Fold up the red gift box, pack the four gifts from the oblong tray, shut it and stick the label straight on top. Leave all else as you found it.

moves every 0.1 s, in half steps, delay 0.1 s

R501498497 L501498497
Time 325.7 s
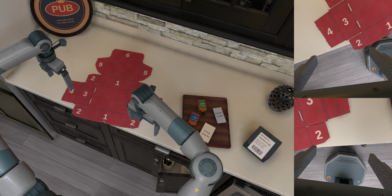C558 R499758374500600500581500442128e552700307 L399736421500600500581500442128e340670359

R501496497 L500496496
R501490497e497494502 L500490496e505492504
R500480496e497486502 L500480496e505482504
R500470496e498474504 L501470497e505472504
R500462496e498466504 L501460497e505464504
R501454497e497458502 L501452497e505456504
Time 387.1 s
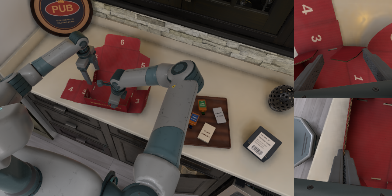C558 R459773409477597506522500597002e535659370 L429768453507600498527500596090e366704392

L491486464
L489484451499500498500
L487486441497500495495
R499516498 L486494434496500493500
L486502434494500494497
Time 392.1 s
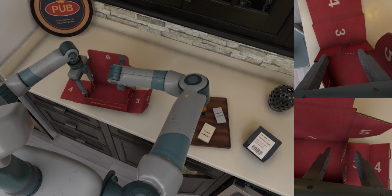C558 R480757430509591540596503472058e543671365 L424766435512599497527500596074e351710383

R584466453504582535500e585512447
R581474456504584535500
R571480462502576531500
R547486473501552522500
R524494486
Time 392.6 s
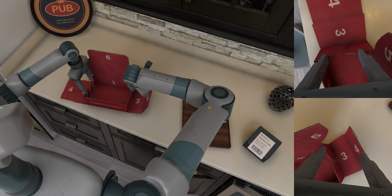C558 R497750420508593537561525424083e562672354 L424766435512599497527500596074e351710383

hold
hold
hold
Re496514500
Re495540491
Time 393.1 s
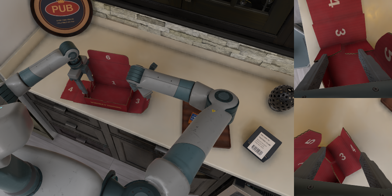C558 R498750419508593537555526421083e565674351 L424766435512599497527500596074e351710383

Re493564483
Re489572481
Re486572480
Re482574480
Re478572481
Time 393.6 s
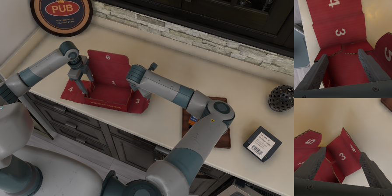C558 R498750419508593536555526421083e564686348 L424766435512599497527500596074e351710383

Re476568482
hold
hold
hold
hold
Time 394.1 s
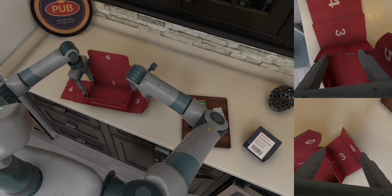C558 R498750419508593536555526421083e560698344 L424766435512599497527500596074e351710383

R526502497500512504500
R554508495500524509500
R585514491501534513500
R595522490502540515500
R587542492503546517500
R563568494502550520500
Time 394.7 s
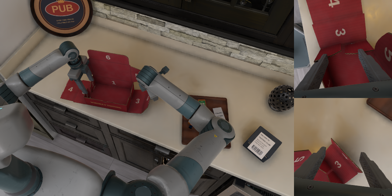C558 R511752418508593535538530412083e567700337 L424766435512599497527500596074e351710383

R532592496502550520500e492552461
R506602499503548517500e474558474
R479590503502536512500e460552490
R458568508502524508500e453544506
R442536512
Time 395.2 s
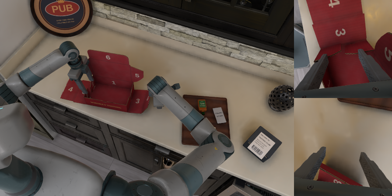C558 R518771418507594533499534406083e565711328 L424766435512599497527500596074e351710383

R437514515506502499500
R447496521532490487500
R457486526560482475506
R462474531577476466500e497544451
R459462530581476464500e489544456
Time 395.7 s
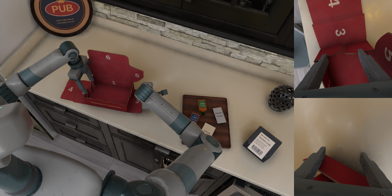C558 R507775422512586549501549413089e558718328 L424766435512599497527500596074e351710383

R466466521558482472500e486532471
R478480510531490485500
hold
hold
hold
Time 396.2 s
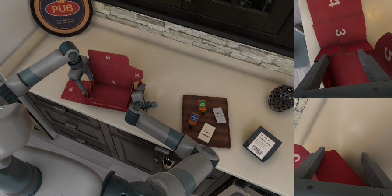C558 R501770427518558579521576439089e556725322 L424766435512599497527500596074e351710383

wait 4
R501498497
hold
hold
hold
R476488511513492486503
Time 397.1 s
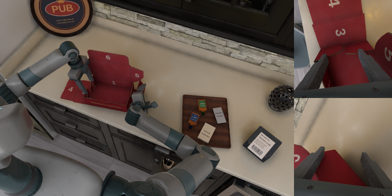C558 R501770427518558579521576439089e556725321 L424766435512599497527500596074e351710383

R452476520522484469500
R424468529516474454500e450500549
R416470534502468442491e447478576
R414486539488458426500e446458595 L499516494
R423510546481450410484e444446600
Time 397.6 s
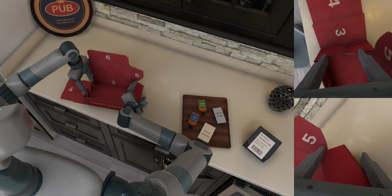C558 R491765431519547586548572450084e549725328 L424766435512599497527500596074e351710383

R447530548472440398500e457432595
R479538540467440397483e475422585
R511538524469454425500
R532536512475474459475
R531526503484490484500
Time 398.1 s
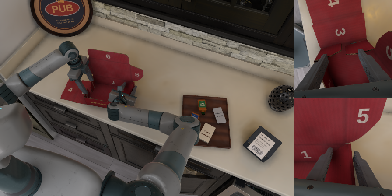C558 R480770439518550585596508474051e541711348 L424766435512599497527500596074e351710383

R519514501
R509506500
R504504500498502501474
hold
hold
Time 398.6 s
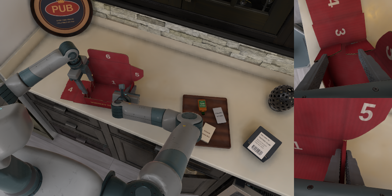C558 R483774440518555582598500479009e543708349 L424766435512599497527500596074e351710383

R506502499500502500500
hold
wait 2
R505512497500502500509
R502524496500500500500
R503538494
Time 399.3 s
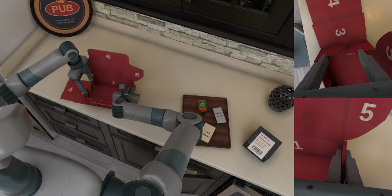C558 R483774440517555582598500480009e543708348 L424766435512599497527500596074e351710383

R503552494e486520492
R503550494498500501500
R502544496503500501500
R504538500514502497500
R505532502523502496509
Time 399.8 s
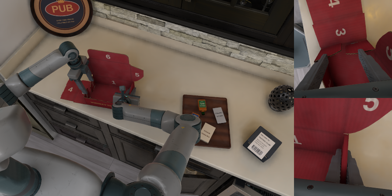C558 R483778440517556581598500480010e542710348 L424766435512599497527500596074e351710383

hold
hold
hold
hold
hold
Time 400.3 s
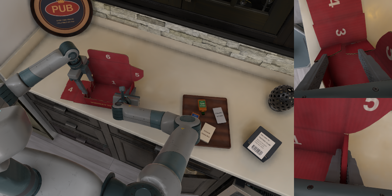C558 R483778440517555582598499480010e541711347 L424766435512599497527500596074e352710384

hold
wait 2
R506526499511502499500 L486486496
R505520497503502501500 L465460495
R503518498503500501500 L421454494502498503500
L381470496503496510500e412468479
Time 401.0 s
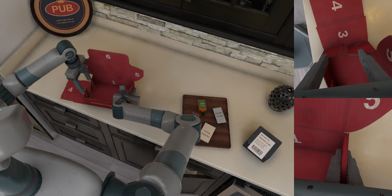C558 R483779439517558580598500480010e542710348 L420762434512599497527500596075e349709383

L360506504502494512500e412472470
L361534519502494512500e426478471
L377564538502494512500
R504512500 L392578549502494512500
L415574548501494511500
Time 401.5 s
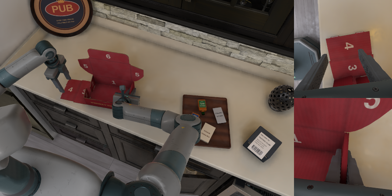C558 R483779439517558580598499480010e542710348 L391768438503600499522500597075e332704377

R504512500 L432560538502496508500
L462536522503498505500
hold
L498502501
hold
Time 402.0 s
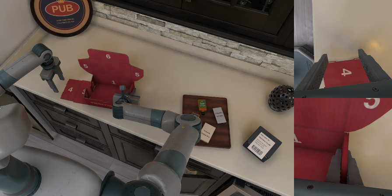C558 R483779439516558580598500480010e542710348 L379778445499600500520500598075e331705376

hold
hold
hold
L503500501
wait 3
L503516501
L504532500
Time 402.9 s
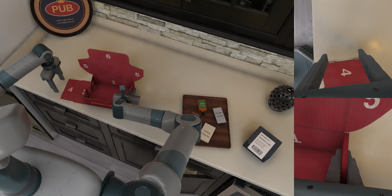C558 R483779439516558580598500480010e542710348 L379778445498600500520500598075e331705376

L506538499
L506532499
L508520498
L511510496
L518508495
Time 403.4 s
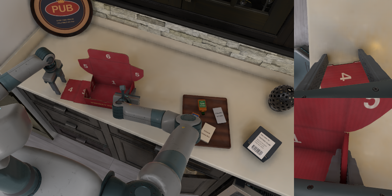C558 R483779439516558580598500480010e542710348 L380784445498600501520500598074e333708375

L524506493
L526504492
L523498492
L518484495
L518468495
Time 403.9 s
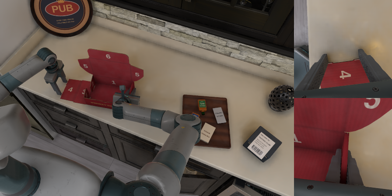C558 R483779439516558580598499480010e542710348 L382784445497600501520500598074e334708376

L526448492
L530444492e501480513
L510480497
L483524503
L477548504
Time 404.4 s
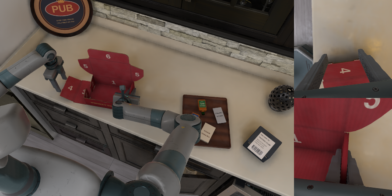C558 R483779439516558580598500480010e542710347 L384776444497600501520500598074e333705377

L487540501
L499522498
hold
hold
hold
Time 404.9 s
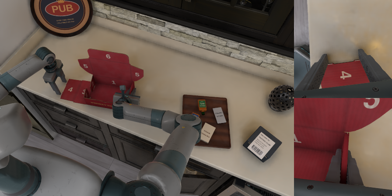C558 R483779439516558580598500480009e542710347 L381783445498600500520500598075e333707375

hold
hold
hold
L500498500
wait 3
L503504498
L507506496
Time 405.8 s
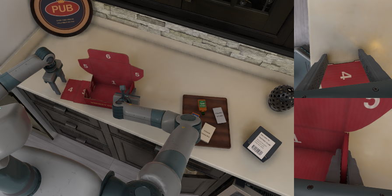C558 R483779439516558580598500480010e542710348 L380783445498600500520500598075e333707375

L513506495
L518502495
hold
L512502498
hold
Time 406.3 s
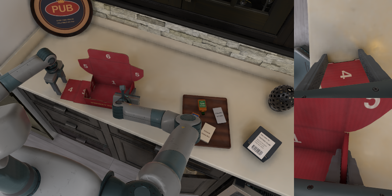C558 R483779439516558580598499480010e542710348 L382784444498600501520500598074e334708375

hold
L512500498
L512496498
L514484497
L516470496
L522454494
L531446494
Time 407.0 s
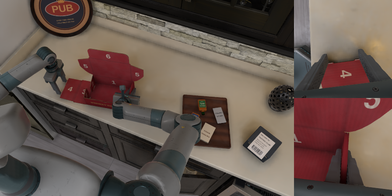C558 R483779439516558580598499480010e542710347 L382781444497600501520500598074e333707376

L539448492
L548456491
L555472492505506493500
L561488493513512490500e499504498
L550502495
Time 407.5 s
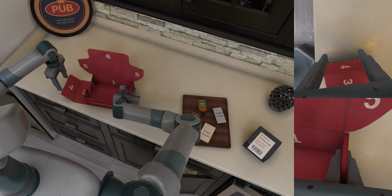C558 R483779439516558580598499480010e542710348 L388770443498600503521498598074e334705378

L529508495
hold
hold
L505502497499502498500
hold
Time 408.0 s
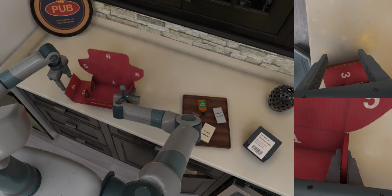C558 R483779439516558580598500480009e542710347 L393771443501600507524493597075e333705377

L503502498
L506506499504504500503
L517522502530510497500
L532532507562520492508
L542524509583526492500
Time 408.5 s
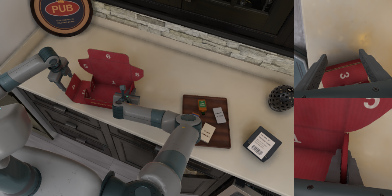C558 R483779439516558580598500480010e542710348 L394773444503598518527482594086e331706375

L548500512589530495504
L553480512587528499500
L557470511584526503500
L547472506564520503500e498546444
L530482499538512502500e501524469
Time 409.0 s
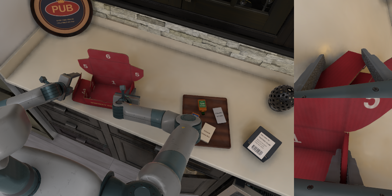C558 R483779439516558580598500480010e542710348 L404772447513567573542429557090e322718356

L513490499e500506491
Le502502499
hold
hold
L498482497486502503500
L489458488466506510500
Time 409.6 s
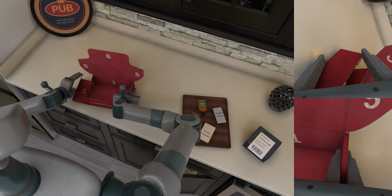C558 R483779439517558580598500480010e542710348 L406770447515559580545424547090e322721352

L482438476447512521460
L488438463436526529460e502422581
L500444452432538534460e526432586
L517460445429554540468
L530474439431570544500
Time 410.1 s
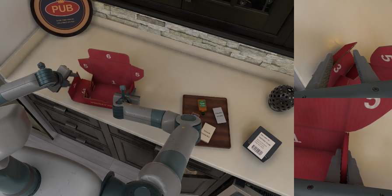C558 R483779439516558580598500480010e542710347 L404760441512585551562454563041e321707367

L537494447445590540500e569448585
L536510459465604531500e551460558
L529528470481610522500e538474538
L526540476487606517500
L521560484491574512500
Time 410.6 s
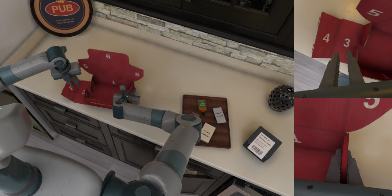C558 R483779439516558580598500480009e542710348 L410759431503599511599495513018e333697383

L520576491496538505500
L538564494
L558536493500502500500
L575510487
L576500480
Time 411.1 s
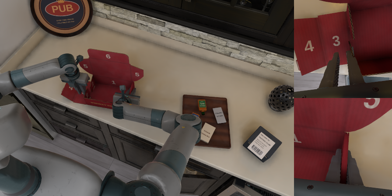C558 R483779439516558580598500480010e542710348 L418773429502600506598500480018e342701385

L564498466
L547498457
L528498461
L516498471
L506500483
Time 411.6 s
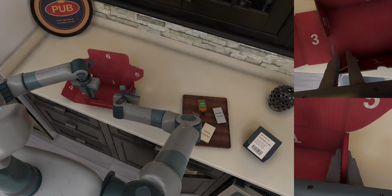C558 R483779439516558580598500480009e542710348 L430773422501600507598500480018e350705386

hold
hold
L503498498
L496478514e500482512
L487452535e495466519
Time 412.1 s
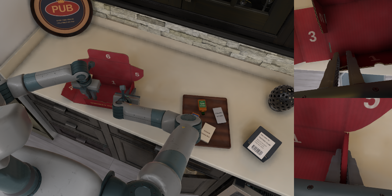C558 R483779439516558580598500481009e542710348 L431772420501600507598500480018e350706386

L461428549500496500500e476452518
L436422553500488500540e455450509
L405442551500460496540
L384468547501428493540
L369490544500404491520
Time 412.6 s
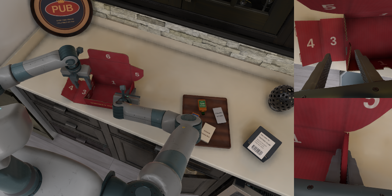C558 R483779439516558580598500481009e542710348 L418759431502600507600499495071e343697388

L363498543500398491500
L362500544501396493500
L370506542501398493500
L403538536501398493500e463508468
L443576530501402493500
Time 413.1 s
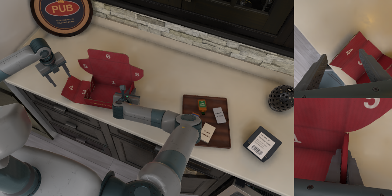C558 R483779439516558580598500481009e542710348 L387759441503600509572492569078e325695378

L479592523502414495500
L499586514502432495500
L504556507501460497500
L505526502502482499500
L503504501
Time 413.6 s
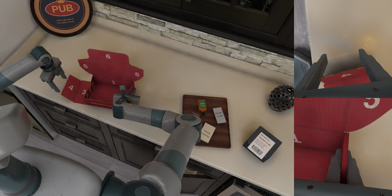C558 R483779439516558580598500481009e542710348 L382776445502600509526490596078e326703374

hold
hold
hold
L517498493496498500500
L533496486494496501500
L548486487498498501500
